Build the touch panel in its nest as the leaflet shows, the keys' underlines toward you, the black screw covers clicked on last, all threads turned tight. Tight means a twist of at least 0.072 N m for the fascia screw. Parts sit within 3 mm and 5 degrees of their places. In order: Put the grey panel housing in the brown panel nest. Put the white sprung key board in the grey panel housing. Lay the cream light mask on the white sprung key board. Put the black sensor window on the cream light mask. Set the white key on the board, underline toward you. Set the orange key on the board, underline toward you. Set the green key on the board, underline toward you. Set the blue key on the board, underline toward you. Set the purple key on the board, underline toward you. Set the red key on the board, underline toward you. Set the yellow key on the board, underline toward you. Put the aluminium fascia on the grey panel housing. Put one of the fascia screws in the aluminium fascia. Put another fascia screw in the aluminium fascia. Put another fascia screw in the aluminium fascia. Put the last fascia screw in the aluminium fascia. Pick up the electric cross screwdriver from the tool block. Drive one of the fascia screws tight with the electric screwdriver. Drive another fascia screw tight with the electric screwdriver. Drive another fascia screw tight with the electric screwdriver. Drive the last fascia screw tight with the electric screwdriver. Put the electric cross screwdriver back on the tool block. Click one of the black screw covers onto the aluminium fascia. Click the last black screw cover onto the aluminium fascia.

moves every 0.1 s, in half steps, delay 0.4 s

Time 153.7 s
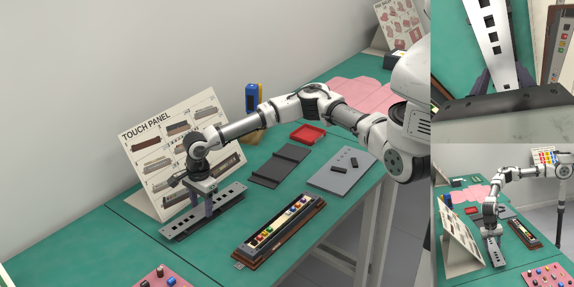C531 R478723522499600500431500573055e565647542

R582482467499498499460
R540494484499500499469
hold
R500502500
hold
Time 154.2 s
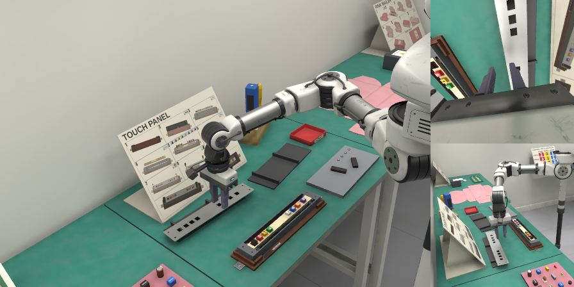C531 R496714515499600500430499572017e580641548

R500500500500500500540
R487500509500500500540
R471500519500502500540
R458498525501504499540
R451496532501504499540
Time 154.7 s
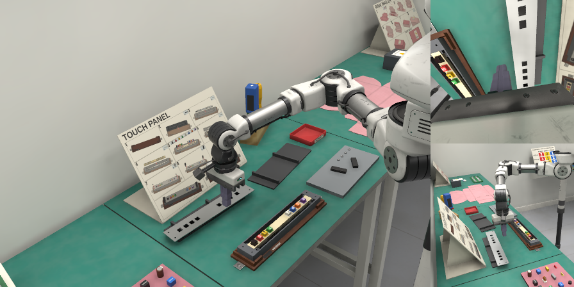C531 R497714515499600499430500572000e580641548

R458496528501504499540
R471498519500502500530
R484500509
hold
hold
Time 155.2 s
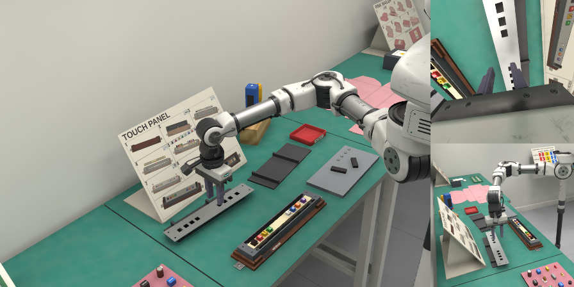C531 R487714521500600500433500574049e573641546

R500520500
R500542500
R501552499
R500548500
R500534500
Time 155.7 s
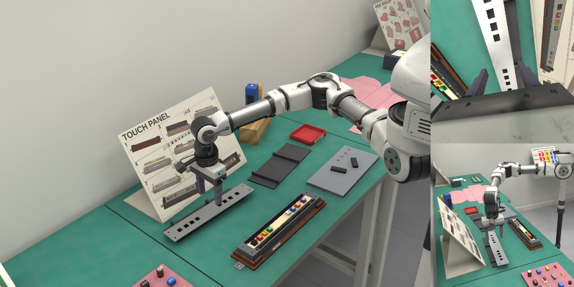C531 R485715523500600500433500574065e571642545

R500518500
R500508500
hold
hold
hold
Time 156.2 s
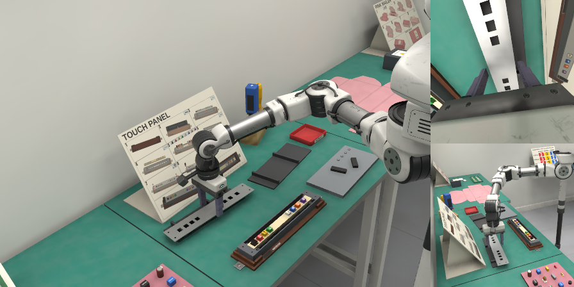C531 R485726523500600500433500574065e570647545

R500498500500500500460
R500500500500500500460
R500500500500500500460
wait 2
R500500500500500500460
R500500500500500500490
R500500500500500500490
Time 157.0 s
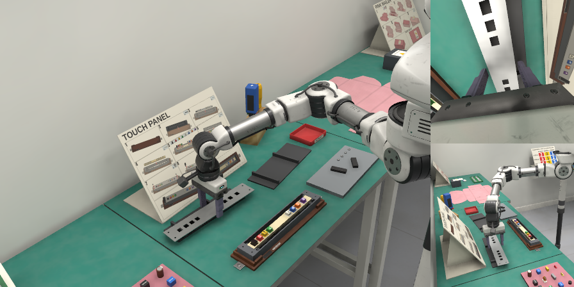C531 R485726523500600500433500574056e570648545

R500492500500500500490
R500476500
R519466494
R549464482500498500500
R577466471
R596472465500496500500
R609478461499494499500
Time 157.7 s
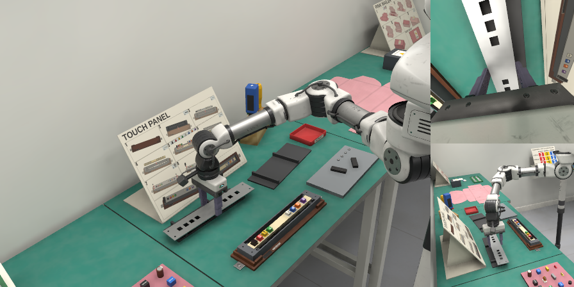C531 R486723522500600500433500574055e572645545

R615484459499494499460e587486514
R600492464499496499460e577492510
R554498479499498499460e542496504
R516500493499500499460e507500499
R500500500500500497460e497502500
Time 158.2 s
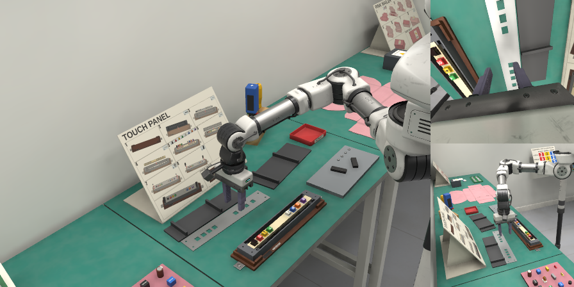C531 R509715514499600500430499571045e593639550

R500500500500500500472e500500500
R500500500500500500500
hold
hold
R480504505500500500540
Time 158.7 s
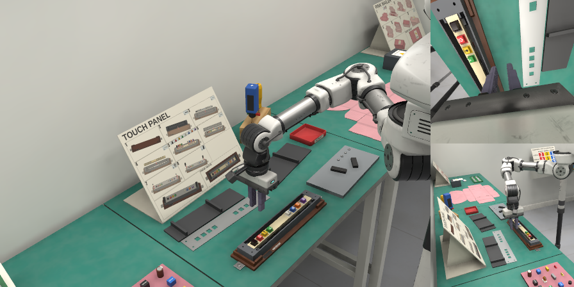C531 R519715510500600500429500570007e598638551

R457510510500502500540
R442518514500504500540
R436522516500504500540
R443524515500504500540
R456524511500502500540
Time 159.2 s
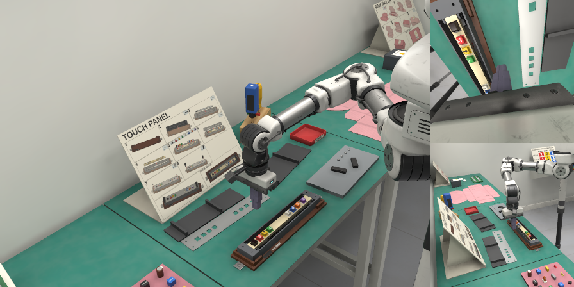C531 R518715510500600500429500570000e597638551

R471522508500502500531
R481522504
R490518504
R496512501
hold
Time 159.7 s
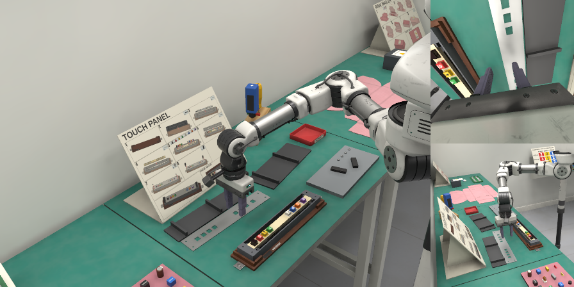C531 R502721514501600500431501573057e582643549

hold
R500500500
hold
R500502500
R500512500
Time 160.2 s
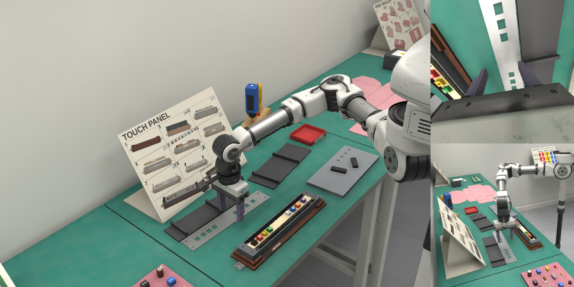C531 R500725515500600500432500573066e581645548

R500524500
R501526499
R501522499
R500514500
R500508500
R503506497
R507506493500500500500
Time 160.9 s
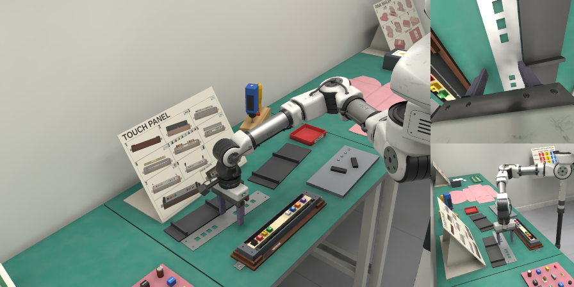C531 R500729515501600500432501573066e581647548

R515506486
R519504482
R518504481
R513504485
R509500492
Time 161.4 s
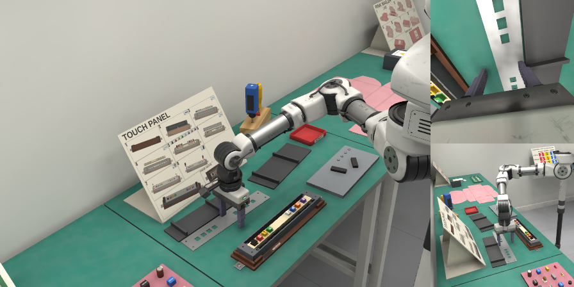C531 R501730514499600501432499573067e581648548

R503496497
R496492504
R490488512
R487492515
R487496512
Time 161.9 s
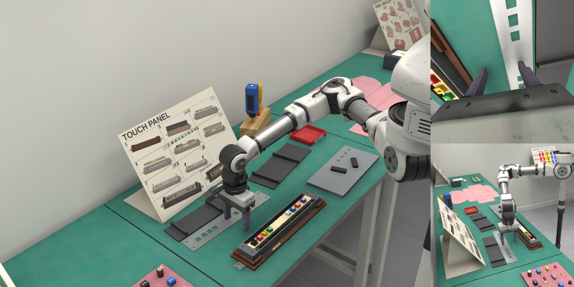C531 R504730511500600501432499573066e582647549

R493500507
R497500503
hold
hold
R512498513
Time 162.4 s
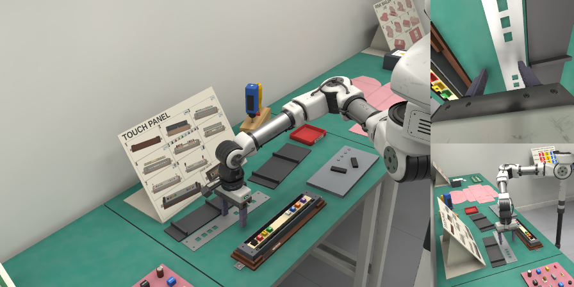C531 R502728514500600500432500573066e581647548

R526496528
R542496548
R552496564
R555498577e577494510
R554500578e572498507
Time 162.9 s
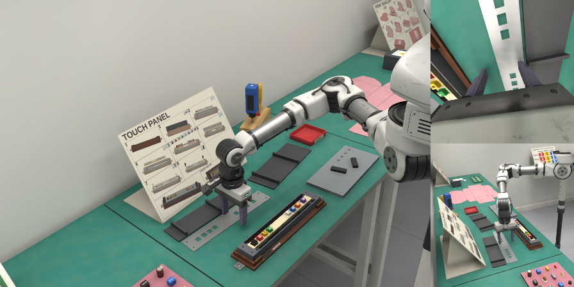C531 R504728517500600500432500573066e585646549

R546504567
R535508552
R523512533
R514514515500500500500
R507512504
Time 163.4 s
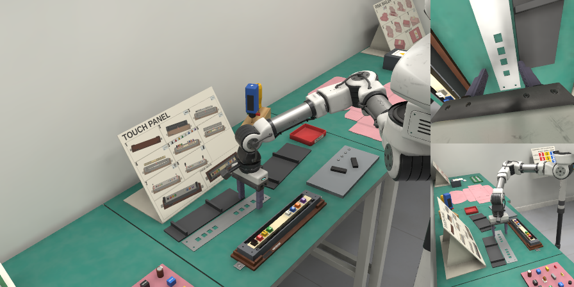C531 R518728535500600500432500573066e603644551

R504508499
R507504493
R513502485500502500500
R519502477500508500500
R524502472500512500500
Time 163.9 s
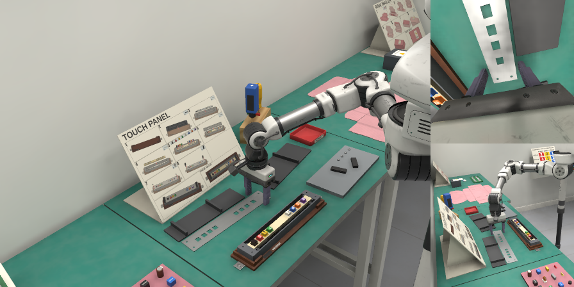C531 R522731540500600500432500573066e607645551

R524502472500512500500
R521502475499512499500
R512502483
hold
hold
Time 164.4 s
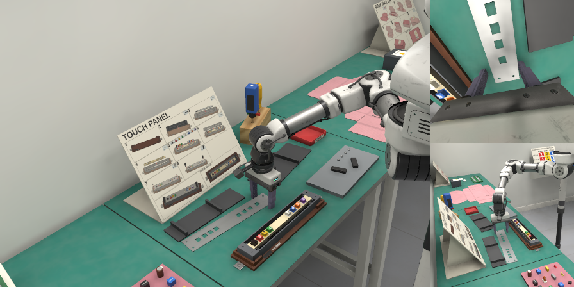C531 R527731534500600500437499578066e611645551

R493494498500502500500
R485486495
R465486483500504500500
R447490470
R431494455
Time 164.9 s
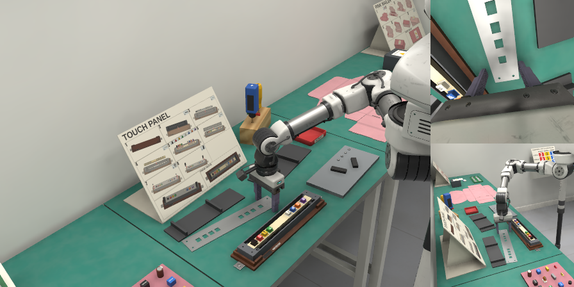C531 R528730532500600500440500580066e612644551

R421496445
R421500442e408520490
R431504450
R450508464
R471510478
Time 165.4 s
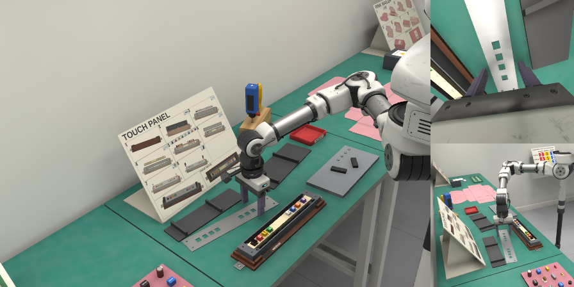C531 R515728524500600500442500581066e600645551

R488510490
R496508498
R499506501
R500506500
hold
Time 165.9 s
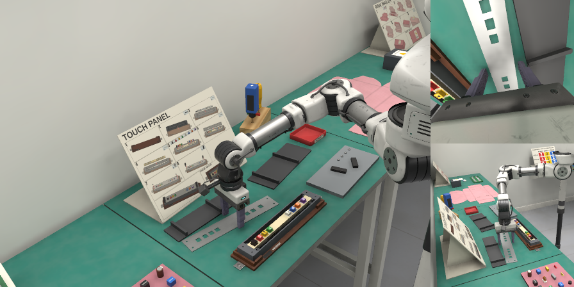C531 R501730514500600500442500581066e581649548

R500502500
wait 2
R500502500500500500460
R500502500500500500460
R500502500500500500460
hold
R500502500500500500460
R500502500500500500490
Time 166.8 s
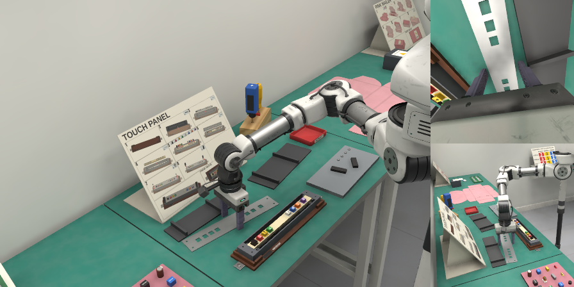C531 R501731514500600500442500581066e581649548

R500500500500500500490
R500496500500500500490
R500490500
R500486500
R500486500
R500486500
R500490500
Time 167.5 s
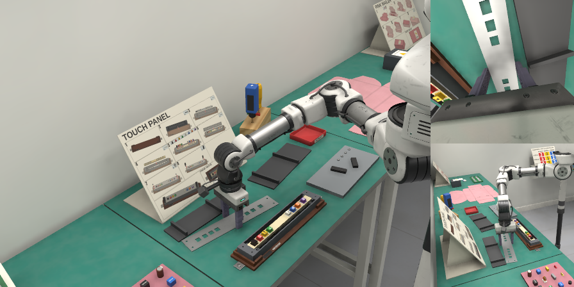C531 R501730514500600500442500581055e581649548

hold
hold
hold
hold
hold
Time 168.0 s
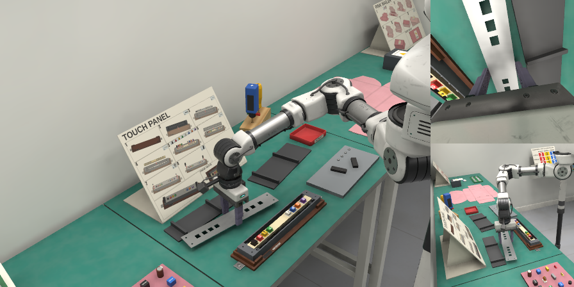C531 R501727514500600500442500581055e581647548

R511490498
R521478494500498500500
R534470490500496500500
R543468487500494500500
R547472486500492500500
R549478487500490500500
R550484486499490499500
R554488485499490499500
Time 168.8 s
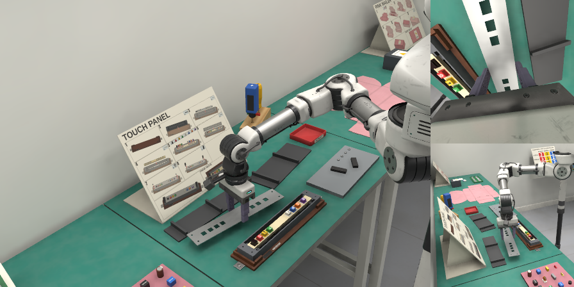C531 R508722512500600500439500580055e587643550

R559494484500490500500
R560498482500490500500
R559500484499490499500
R554500485499492499500
R541502489500494500500
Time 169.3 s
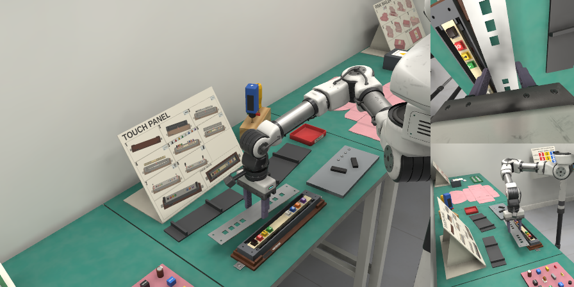C531 R522718508499600500432499573055e599639551

R530502491
R519500494
R510500496
R504500499
hold
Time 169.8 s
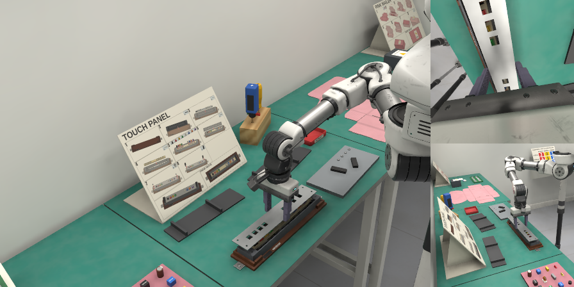C531 R535718504499600500428500569055e609638551

hold
R500502500
R500506500
R500510500
R500512500
R500514500
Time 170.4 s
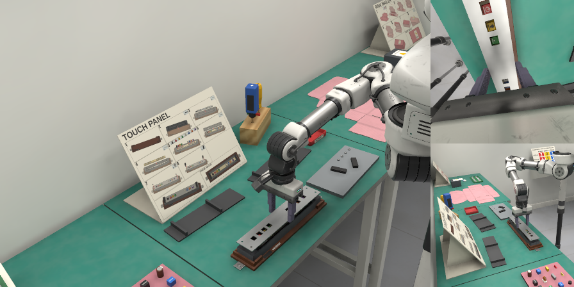C531 R536718503500600500428500569055e610638551

R500514500
R500508500
hold
hold
R500502500500500500510
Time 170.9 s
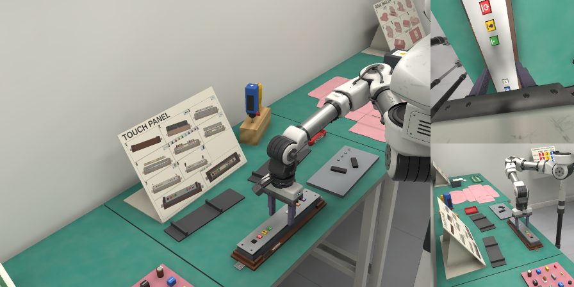C531 R536722504500600500428500569055e610640551

R500502500500500500509
hold
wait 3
R501490499
R500472500
R515462522
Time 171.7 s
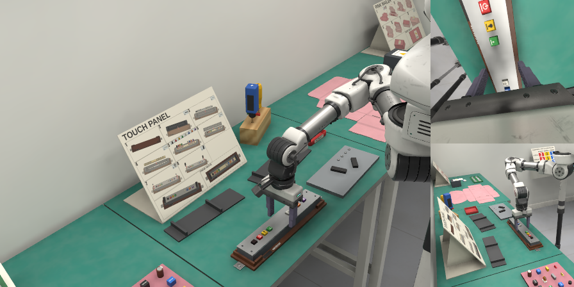C531 R536722504500600500428500569064e610640551

R542466557
R562474584
R573486596
R576496602e617490459
R577502603e603498455
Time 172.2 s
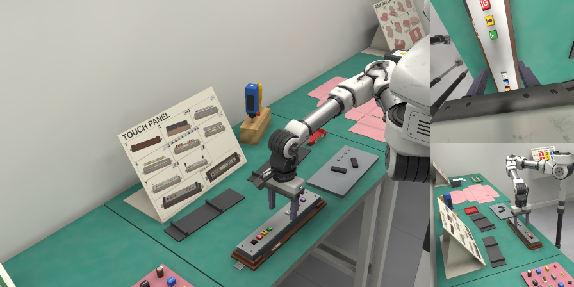C531 R541716509500600500428500569064e618635549

R577506603
R576508604
R576506604
R577506603
R576508602
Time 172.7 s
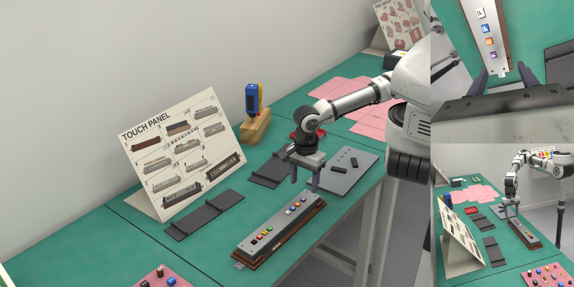C531 R562714536500600500427500569064e649632538

R576508602
R577506603
R576506604
R574506603e507518496
R574506600e501522501
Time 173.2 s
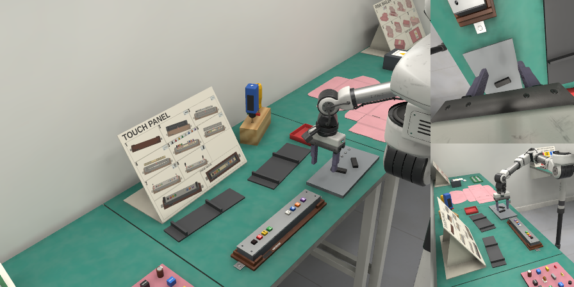C531 R583716565500600499427500569064e662632529

R569506594
R558504580
R542504559
R528502542
R516502523
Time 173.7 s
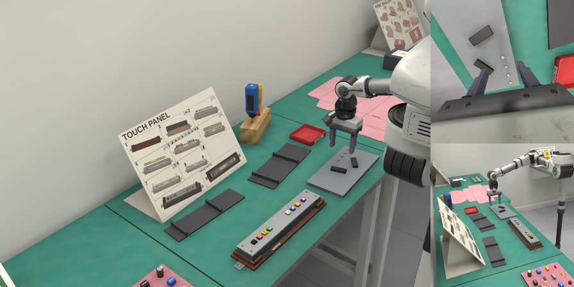C531 R604718592500600499428500569064e663637528

R505502509
hold
hold
hold
R500504500500498500460
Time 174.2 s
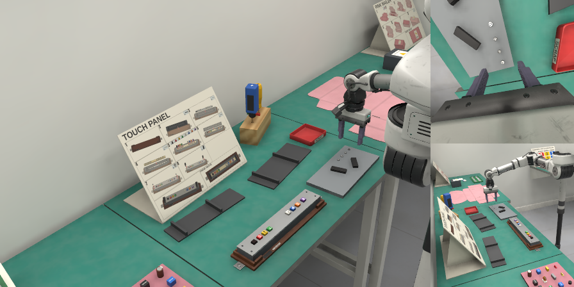C531 R611718602500600500427500569064e661639530

R500510500500498500460
R497514500500500500460
R497514500
R500512500500500500467
R501512499
R500512500
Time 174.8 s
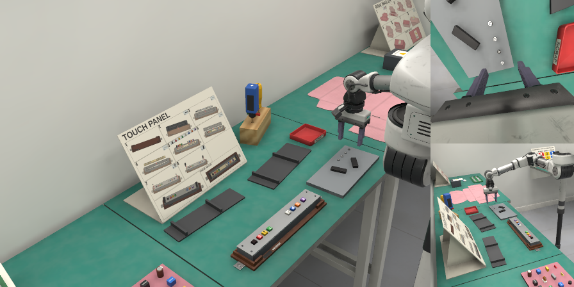C531 R611720602500600500427500568050e661640530

R500512500
R500512500
R500512500
R500512500
R500514500
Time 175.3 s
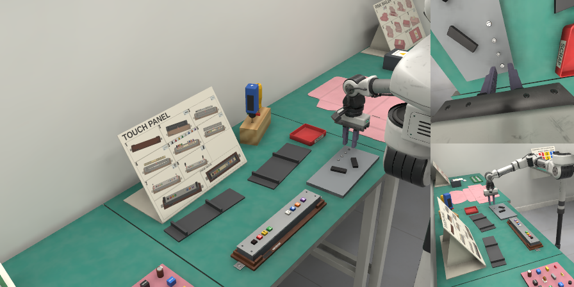C531 R611724602500600500427500568017e661642531

R500514500
R500510500
R500506500
R500502500
hold
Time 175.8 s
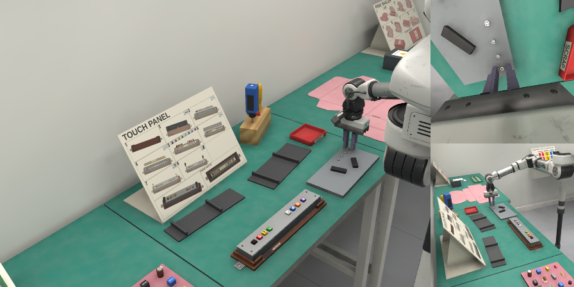C531 R611727602500600500427500568017e660644531

hold
R500502500500500500489
hold
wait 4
R500492500
R500472500
